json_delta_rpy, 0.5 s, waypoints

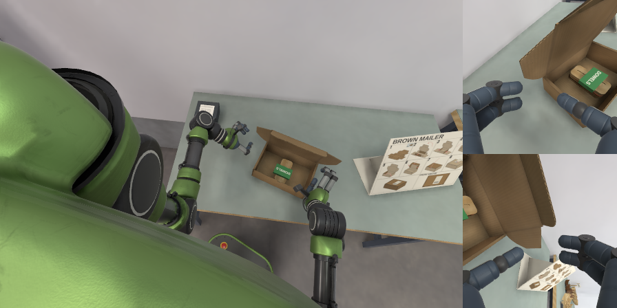R 499 -83 260, 96 14 -25, 27 -19 94, 43, tips 0 -29 129, 12 31 131, -12 32 131. L 540 228 189, 72 -42 -55, -59 -79 -18, 43, tips 0 30 129, 12 -29 131, -12 -29 131. Base. Camera 85 34 969, 39 25 -89, 53 -85 0

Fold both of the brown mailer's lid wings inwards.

{"right": {"position": {"x": 53.8, "y": -72.3, "z": -51.3}, "rotation": {"roll": 32.1, "pitch": 22.0, "yaw": 11.7}, "thumb": {"thumb_x": 0.0, "thumb_y": -0.5, "thumb_z": 0.2}, "index": {"index_x": 0.0, "index_y": -1.9, "index_z": -0.3}, "middle": {"middle_x": 0.0, "middle_y": -2.7, "middle_z": -0.6}}, "left": {"position": {"x": 12.8, "y": 0.9, "z": 12.4}, "rotation": {"roll": 2.8, "pitch": -3.2, "yaw": -4.4}, "thumb": {"thumb_x": 0.0, "thumb_y": 0.0, "thumb_z": -0.1}, "index": {"index_x": 0.0, "index_y": -0.1, "index_z": -0.1}, "middle": {"middle_x": 0.0, "middle_y": -0.1, "middle_z": -0.1}}, "base": {"forward": -0.1, "left": 0.1, "turn_left": 0.0}}
